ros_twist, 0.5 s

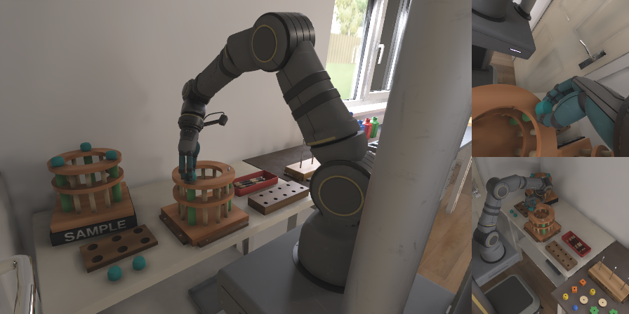R 416 99 172, 1 -1 -100, -66 75 -1, 20, tips 12 21 105, 20 54 105, 6 53 105. Base. Camera -122 392 442, 73 -60 -34, -62 -78 3

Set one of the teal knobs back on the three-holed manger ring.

twist: {linear: {x: 0.001, y: 0.000, z: 0.000}, angular: {x: 0.01, y: -0.01, z: -2.08}}
gripper: {position: 0.005}
thumb: {thumb_x: 0.000, thumb_y: 0.000, thumb_z: 0.000}
index: {index_x: 0.000, index_y: 0.000, index_z: 0.000}
middle: {middle_x: 0.000, middle_y: 0.000, middle_z: 0.000}
cmd_vel: {linear: {x: 0.000, y: 0.000}, angular: {z: 0.000}}
